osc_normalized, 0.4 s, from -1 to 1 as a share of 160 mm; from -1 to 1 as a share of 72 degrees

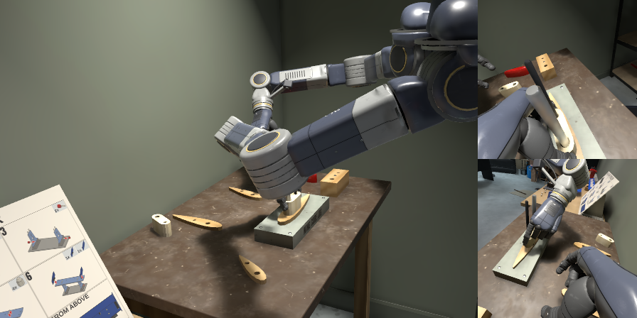R 444 -300 133, -41 15 -90, 34 94 0, 38, tips 15 10 124, 15 83 126, 7 43 74, -10 40 66, -21 39 60. L 375 -107 74, -35 10 -93, 30 96 -1, 49, tips 16 -2 125, 16 -86 126, 6 -45 62, -10 -42 57, -21 -39 53. Base. Camera 242 918 509, 24 -92 -30, -97 -23 -6

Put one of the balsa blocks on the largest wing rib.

[0.000, 0.000, 0.000, 0.000, 0.000, 0.000, 0.22, 0.000, 0.000, 0.000, 0.000, 0.000, 0.000, 0.000, 0.000, 0.000, 0.000, 0.000, 0.000, 0.000, 0.000, 0.000, 0.002, 0.003, 0.002, 0.000, 0.000, 0.000, -0.16, -0.002, 0.143, -0.002, -0.007, -0.145, 0.008, 0.000, 0.000, 0.000, 0.000, 0.000, 0.000, -0.006, -0.003, 0.001, 0.000, 0.000, 0.000]
